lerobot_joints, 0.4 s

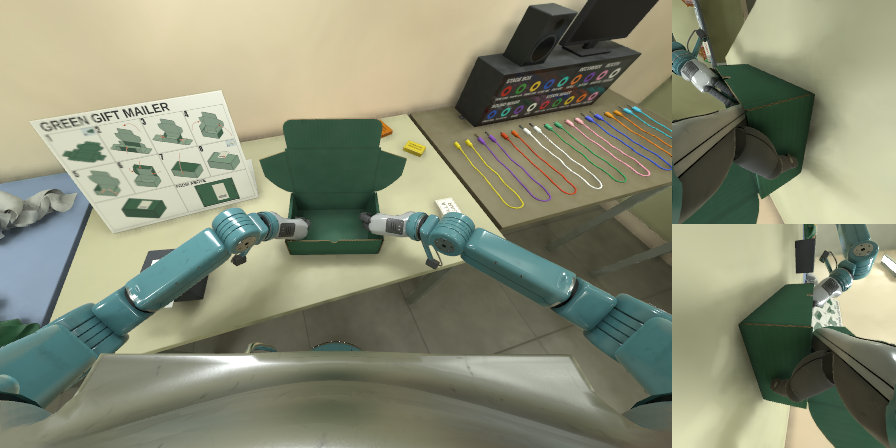R joints 30 44 -54 108 43 -26 -53, 484 -112 40, 71 8 -70, -1 99 11, 13, tips 15 37 124, 21 66 125, 4 65 125. L joints 25 34 -46 112 27 -51 -60, 482 121 30, 73 14 -67, 3 97 24, 3, tips 14 -36 124, 16 -55 125, 5 -53 123. Torso joints 323. Base. Head 0 57. Camera 130 0 565, 54 0 -84, 0 -100 0
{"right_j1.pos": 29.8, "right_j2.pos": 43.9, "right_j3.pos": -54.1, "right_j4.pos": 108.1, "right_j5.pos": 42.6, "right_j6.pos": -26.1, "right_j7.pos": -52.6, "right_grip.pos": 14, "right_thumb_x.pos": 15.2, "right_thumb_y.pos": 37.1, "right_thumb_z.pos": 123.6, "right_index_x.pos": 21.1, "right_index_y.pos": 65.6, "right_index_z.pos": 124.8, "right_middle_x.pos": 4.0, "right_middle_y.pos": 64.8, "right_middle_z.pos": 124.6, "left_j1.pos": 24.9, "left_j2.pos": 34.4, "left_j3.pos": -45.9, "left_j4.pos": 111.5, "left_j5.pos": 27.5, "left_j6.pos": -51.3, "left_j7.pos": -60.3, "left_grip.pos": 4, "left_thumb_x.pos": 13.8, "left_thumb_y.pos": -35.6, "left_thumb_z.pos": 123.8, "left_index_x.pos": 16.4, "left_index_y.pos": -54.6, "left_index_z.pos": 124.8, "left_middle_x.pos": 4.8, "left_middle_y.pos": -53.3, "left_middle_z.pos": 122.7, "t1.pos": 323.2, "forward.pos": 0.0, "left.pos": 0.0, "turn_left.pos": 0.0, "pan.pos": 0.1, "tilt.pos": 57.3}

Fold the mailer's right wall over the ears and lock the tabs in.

{"right_j1.pos": 30.1, "right_j2.pos": 43.7, "right_j3.pos": -54.4, "right_j4.pos": 107.7, "right_j5.pos": 43.0, "right_j6.pos": -26.1, "right_j7.pos": -52.8, "right_grip.pos": 0, "right_thumb_x.pos": 18.1, "right_thumb_y.pos": 58.6, "right_thumb_z.pos": 114.8, "right_index_x.pos": 20.7, "right_index_y.pos": 50.5, "right_index_z.pos": 120.4, "right_middle_x.pos": 4.3, "right_middle_y.pos": 57.6, "right_middle_z.pos": 122.9, "left_j1.pos": 24.6, "left_j2.pos": 33.6, "left_j3.pos": -46.2, "left_j4.pos": 110.1, "left_j5.pos": 26.0, "left_j6.pos": -51.2, "left_j7.pos": -60.0, "left_grip.pos": 0, "left_thumb_x.pos": 18.4, "left_thumb_y.pos": -64.4, "left_thumb_z.pos": 111.1, "left_index_x.pos": 20.0, "left_index_y.pos": -36.3, "left_index_z.pos": 117.1, "left_middle_x.pos": 5.0, "left_middle_y.pos": -49.6, "left_middle_z.pos": 120.9, "t1.pos": 322.6, "forward.pos": 0.0, "left.pos": 0.0, "turn_left.pos": 0.0, "pan.pos": 0.0, "tilt.pos": 57.3}
